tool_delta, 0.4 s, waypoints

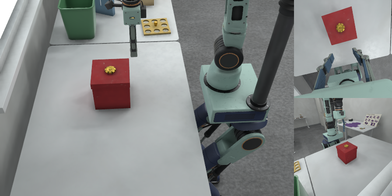R -55 770 1047, 1 100 1, -6 0 100, 75. Base. Camera 1857, 0 71 70, 100 0 0

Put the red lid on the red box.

done
